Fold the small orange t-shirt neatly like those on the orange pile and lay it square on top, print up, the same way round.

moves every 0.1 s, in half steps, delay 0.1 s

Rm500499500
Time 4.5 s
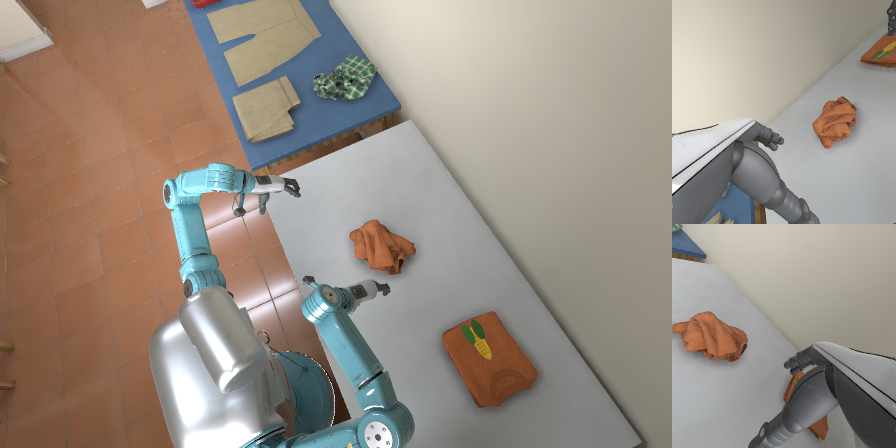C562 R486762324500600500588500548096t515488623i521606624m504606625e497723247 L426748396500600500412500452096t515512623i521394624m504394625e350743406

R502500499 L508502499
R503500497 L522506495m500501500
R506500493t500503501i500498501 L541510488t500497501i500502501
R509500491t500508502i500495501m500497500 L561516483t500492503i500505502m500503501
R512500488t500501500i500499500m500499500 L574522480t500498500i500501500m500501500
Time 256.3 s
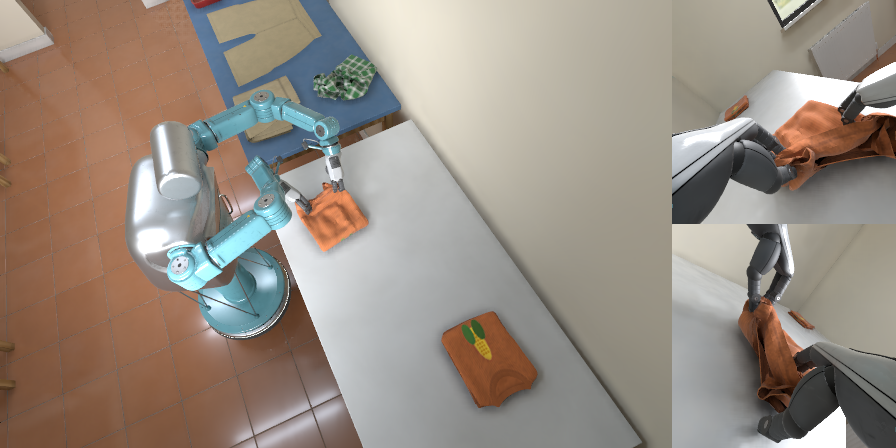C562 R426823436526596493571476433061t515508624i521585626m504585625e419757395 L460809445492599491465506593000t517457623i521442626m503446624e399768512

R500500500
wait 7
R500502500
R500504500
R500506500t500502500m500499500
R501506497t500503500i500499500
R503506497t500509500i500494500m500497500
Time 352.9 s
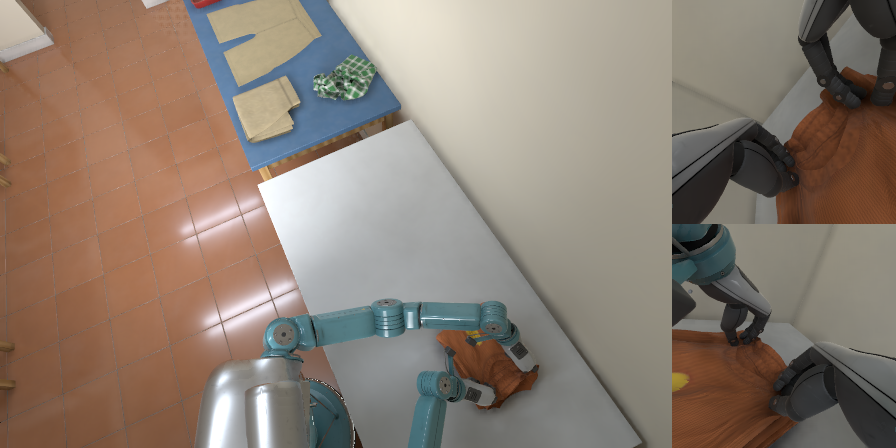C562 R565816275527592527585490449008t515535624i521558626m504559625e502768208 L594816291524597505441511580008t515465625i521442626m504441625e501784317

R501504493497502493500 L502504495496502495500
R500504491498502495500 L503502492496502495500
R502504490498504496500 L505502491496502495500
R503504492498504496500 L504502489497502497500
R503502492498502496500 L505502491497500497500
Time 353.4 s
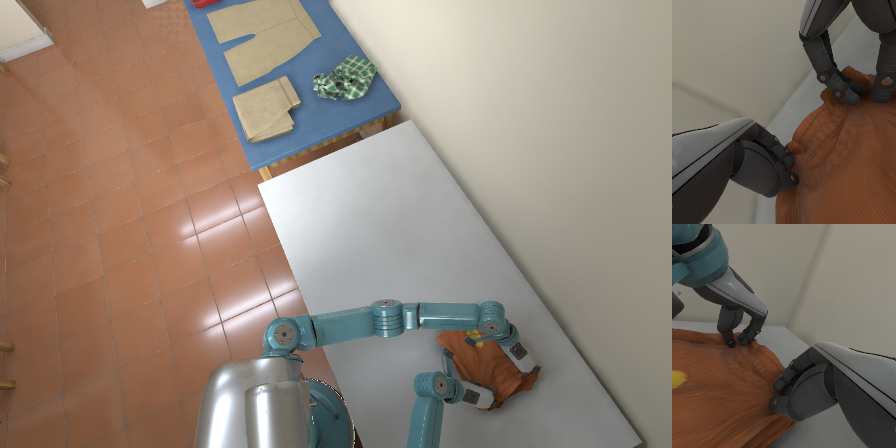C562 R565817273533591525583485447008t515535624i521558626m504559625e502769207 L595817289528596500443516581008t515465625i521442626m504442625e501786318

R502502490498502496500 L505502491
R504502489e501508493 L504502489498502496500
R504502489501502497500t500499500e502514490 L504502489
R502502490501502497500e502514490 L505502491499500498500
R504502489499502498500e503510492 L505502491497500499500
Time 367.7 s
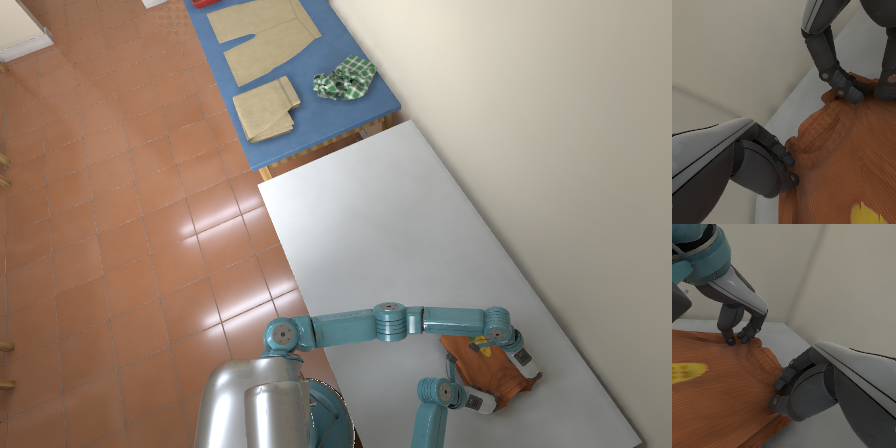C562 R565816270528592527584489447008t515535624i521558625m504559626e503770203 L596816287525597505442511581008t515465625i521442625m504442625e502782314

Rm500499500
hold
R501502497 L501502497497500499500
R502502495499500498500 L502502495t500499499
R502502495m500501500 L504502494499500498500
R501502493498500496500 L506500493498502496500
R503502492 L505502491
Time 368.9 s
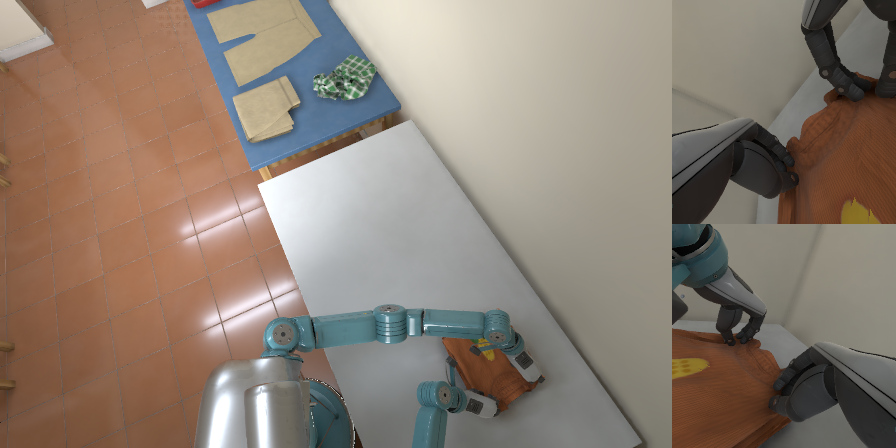C562 R566817267531592525583486446008t515535624i521558625m504558625e504770201 L597817284528596502443515581008t515465624i521442625m504442625e502783313

hold
Lt500500501i501499500
hold
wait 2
R501494497 L502494499
R501486497t499499500i500501500m500502500 L503484497t500501499m500499500
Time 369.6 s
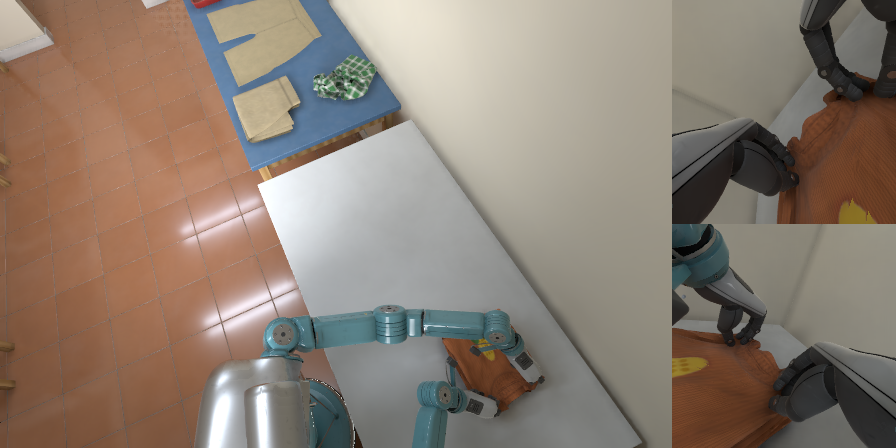C562 R566817267532592524583486446008t515535624i521558625m504558625e504770201 L597817284528596502443515581008t515465625i522442625m504442625e502783313

R501476497m500501500 L503474497
R501468497t500498500i500502500m500502500 L501468497t500502499i499498500m500498500
R501462497 L499462498t500502500m500498500
R497462499t500497500i500503500m500503500 L498460501t500503500i500497500m500497500
R487466499498498501500t500497500i500503500m500503500 L493462508t500503500i500497500m500496500
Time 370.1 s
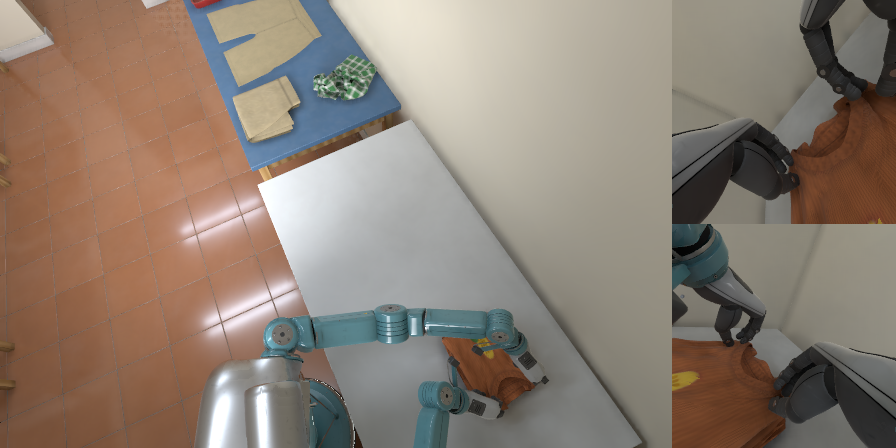C562 R567810266532592524583485446012t515534624i521560625m504560625e504766200 L597810283528596502443515581011t515467624i521440625m504440625e503780312

R477468497498494501500t500497500i500503500 L485464516502500504500t500503500i500497500
R470470496496492502500t500496500i500504500m500504500 L477466522502498505500t500504500i500496500m500496500
R464470494495492502500m500503500 L472468526502498505500
R461474496495492502500t500495500i500505500m500505500 L469472529502498505500t500505500i500495500m500495500
R462476493495492502500t500497500i500502500m500502500 L469474529503500507500t500503500i500497500m500498500
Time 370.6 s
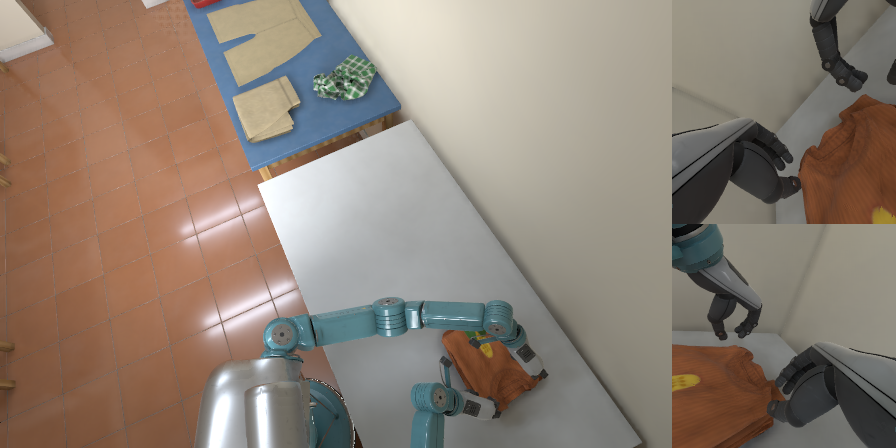C562 R560802266530593523586485451021t515529624i521565625m504565625e505761196 L593801288526597504442512580021t515471624i521435625m504435625e502779318

R464480494495492502500t500495500i500505500m500505500 L471478528503500507500t500505500i500495500m500495500
R469480494495494502500t501497500i500502500m500502500 L473480528502498505500t500503500i500498500m500497500
R472482497495494502500t501495500i500505500m500505500 L473482528502498505500t500505500i500495500m500495500
R474484496495494502500t500497500i500502500m500502500 L473482528t500503500i500498500m500498500
R474486496495494502500t500495500i500505500m500505500 L472484530502498505500t501505500i500495500m500495500
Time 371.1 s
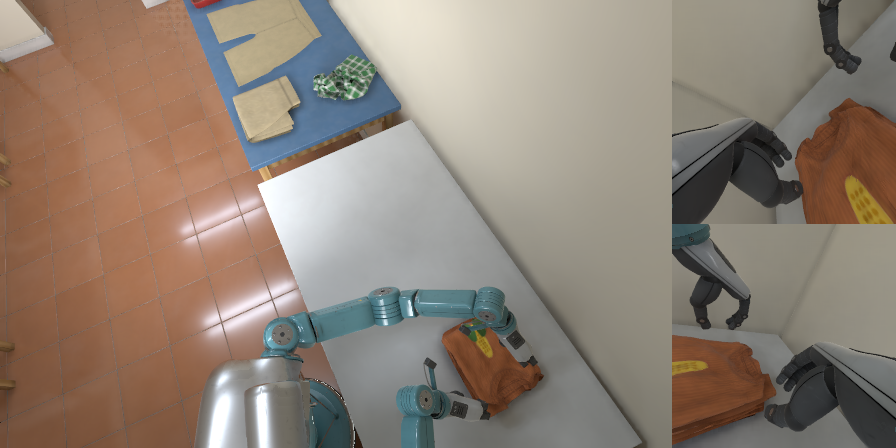C562 R551796264527594521589484458032t515523624i521570625m504570625e505756192 L585795295520598507440507580032t515477624i521430625m504429625e500779325

R474486496493494503500t500498500i500502500m500502500 L470486531502498505500t501503500i500498500m500498500
R474486496494494501500t500495500i500505500m500505500 L471488533502498505500t500505500i500495500m500495500
R474488496494494501500t500498500i500502500m500502500 L471490533502498505500t500502500i500498500m500498500
R479492497495496502500t500495500i500505500m500505500 L474492529502498505500t500505500i500495500m500495500
R483494497495496502500t500498500i500502500m500502500 L477494526t500502500i500498500m500498500
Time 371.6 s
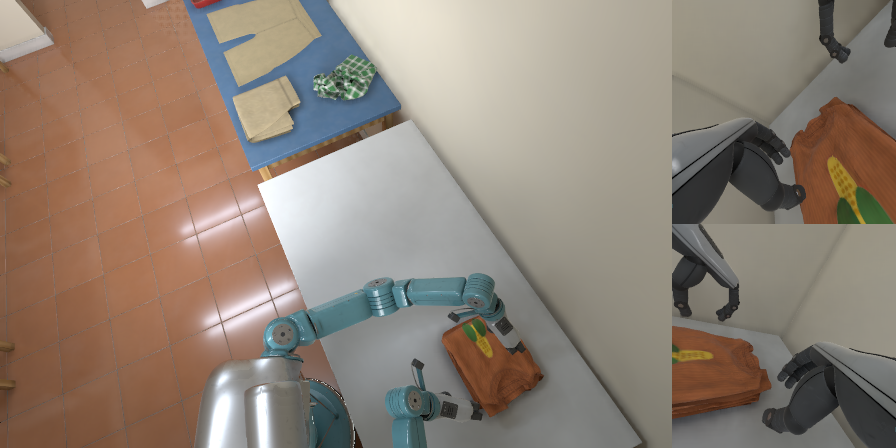C562 R544792263524595517592483464043t515518624i521576625m504576625e505753191 L577791304516598509439503579044t515483624i521424625m504424625e497780332

R486496498t500496500i500504500m500503500 L480496520502500504500t500504500i500497500m500497500
R491498500497498499500i500502500m500502500 L487498515i500498500
R496500500 L494500507
L499500503
hold
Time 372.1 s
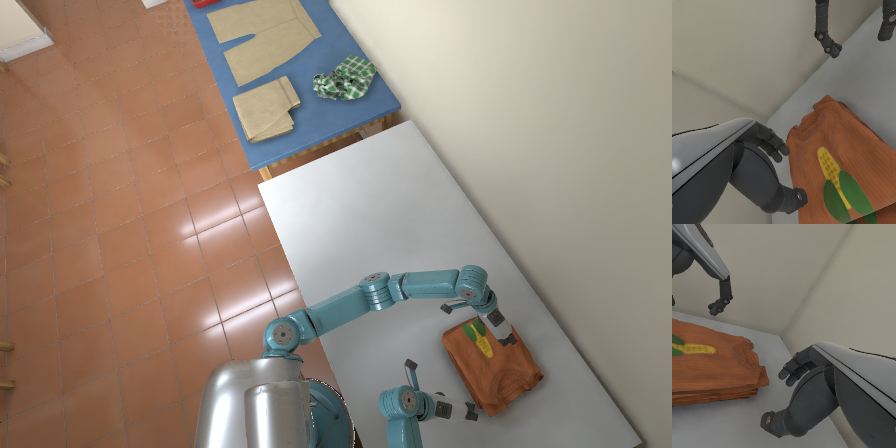C562 R541792262524596515592482466051t515514624i521580625m504580625e505751191 L573790309514598510438501579052t515487624i521420625m504420625e495780336

L500500500500498500500
L500500500
hold
Rt500499500i500501500m500501500 Li500499500m500499500
R498498501 L495498502
R496498502498500501500t500498500i500503500m500502500 L486498508498498501500t500502500i500498500m500497500
R493496503t500498500m500502500 L477496513497496499500i500498500
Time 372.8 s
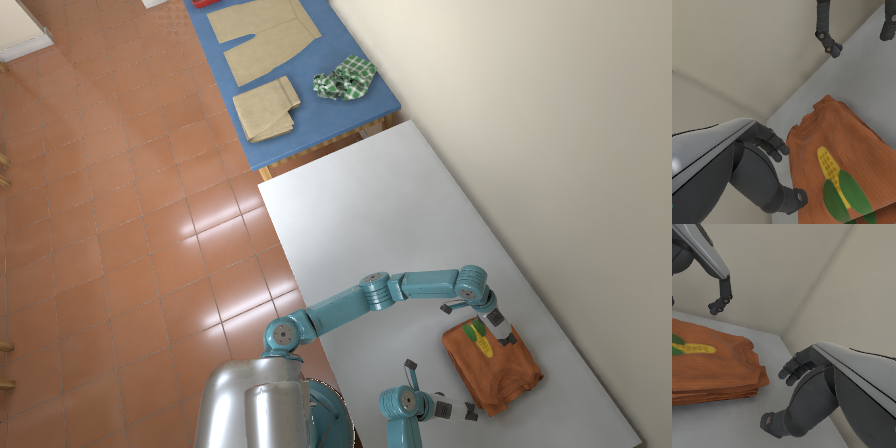C562 R541791262524596515592482466053t515513624i521581625m504581625e505751191 L572790309514598510438500578053t515487624i521419625m504419625e495781336

R491494504t500498500m500502500 L472494515497496499500t500503500i500498500e480508529
R490492502t500496500i500503500m500503500e496484502 L465492520497494499500t500504500i500497500m500497500
R488492503t500498500i500502500e495478502 L462492522496494500500t500502500m500498500
R488494503499500503500t500496500i500504500m500504500 L460490523496494500500t500504500i500496500m500496500
R488492503t500498500i500502500m500502500 L458490523496494500500t500502500i500498500m500498500
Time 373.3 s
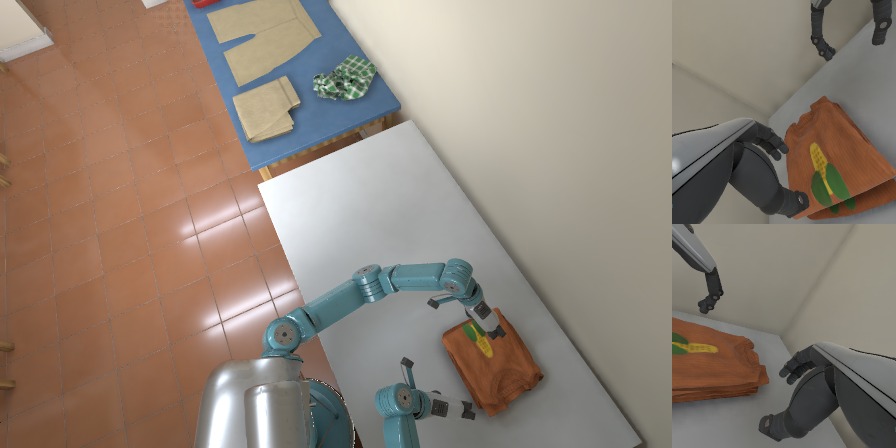C562 R538790263523596514593482466060t515509624i522584625m504584625e504748192 L564788314514599508434503575060t515491624i521416625m504416625e489784344

R488492503t501495500i500505500m500505500 L458492523496492500500t500505500i500495500m500495500
R486492504t501498500i500502500m500502500e494480507 L461492524498492501500t500502500i500498500m500499500
R486492504498500501500t500494500i500505500m500505500 L461490524498494501500t500505500i500495500m500495500
R488492503t500498500i499501500m500502500 L460490523496494500500t500502500i500499500m501498500
R488494503t500494500i499505500m500505500 L458490523496492500500t500506500i500495500m501494500
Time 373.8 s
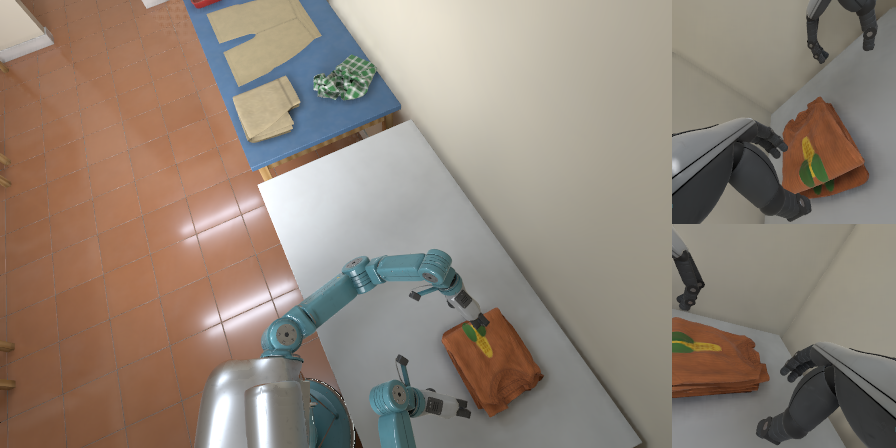C562 R535788264522597513593483467069t515505624i522589625m504589625e503745193 L553786320514599506430506571069t515495624i521411625m504411625e482787352

R486494504t500498500i500502500m500502500e494482505 L458490523496492500500t500502500i500498500m500498500
R486492504498500501500t500494500i500506500m500506500e493480503 L460490523496494500500t500506500i500494500m500494500
R486492504t500498500i500502500m500502500e496492506 L460490523497494499500t500502500i500498500m500498500
R488492503t500494500i500505500m500506500e496492506 L460492523497494499500t500506500i500494500m500494500
R488492503t500498500i500502500m500502500e494484505 L460492523496492500500t501502500i500498500m500498500
